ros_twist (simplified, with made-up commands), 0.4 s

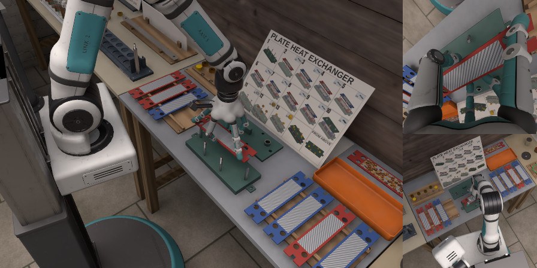R 453 -44 114, 0 0 -100, 96 28 0, 59, tips 0 -39 147, 102 -33 138, 20 30 146, -21 30 146, -102 -33 138. Base. Camera 50 -701 886, 31 63 -71, 90 -43 2

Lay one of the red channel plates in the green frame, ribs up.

twist: {linear: {x: 0.003, y: -0.018, z: -0.013}, angular: {x: 0.00, y: -0.02, z: -0.14}}
gripper: {position: 0.044}
thumb: {thumb_x: 0.000, thumb_y: 0.000, thumb_z: 0.000}
index: {index_x: 0.000, index_y: 0.000, index_z: 0.000}
middle: {middle_x: 0.003, middle_y: 0.000, middle_z: 0.002}
ring: {ring_x: 0.000, ring_y: 0.000, ring_z: 0.000}
little: {little_x: 0.000, little_y: 0.000, little_z: 0.000}
cmd_vel: {linear: {x: 0.000, y: 0.000}, angular: {z: 0.000}}
